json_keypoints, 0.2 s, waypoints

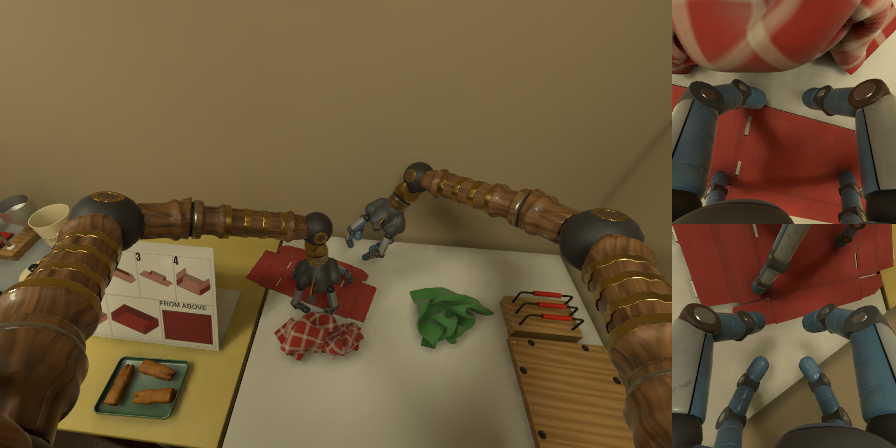R 764 -30 102, -15 48 -87, 95 30 0, 62, tips 0 -41 179, 41 0 179, 0 40 179, -40 0 179. L 603 96 22, -14 1 -99, -68 72 10, 149, tips 0 41 179, 41 0 179, 0 -128 169, -127 -2 170. Base. Camera 119 5 866, 69 5 -72, 8 -100 0
{"right": {"points": [781.6, -87.5, 205.7, 724.5, -42.7, 101.7, 802.7, -18.3, 101.5], "thumb": [0.0, -41.2, 179.2], "index": [40.7, 0.1, 179.0], "middle": [0.0, 40.3, 179.0], "ring": [-40.3, -0.1, 179.0]}, "left": {"points": [619.4, 95.0, 140.5, 545.2, 157.1, 30.2, 660.6, 34.9, 13.1], "thumb": [0.0, 40.9, 178.6], "index": [40.5, 0.0, 178.8], "middle": [-0.4, -127.5, 169.4], "ring": [-126.6, -1.8, 170.4]}, "base": [0.0, 0.0, 0.000]}

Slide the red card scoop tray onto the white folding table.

{"right": {"points": [781.7, -87.3, 205.7, 724.5, -42.6, 101.6, 803.1, -18.1, 101.5], "thumb": [0.0, -41.1, 179.2], "index": [41.0, 0.0, 179.1], "middle": [0.0, 41.1, 179.3], "ring": [-41.1, -0.1, 179.3]}, "left": {"points": [620.7, 94.6, 157.5, 545.1, 156.1, 48.7, 657.4, 34.8, 29.4], "thumb": [0.0, 40.6, 179.4], "index": [41.1, 0.0, 179.1], "middle": [0.6, -124.8, 171.0], "ring": [-124.3, -0.7, 171.5]}, "base": [-0.1, 0.1, 0.000]}
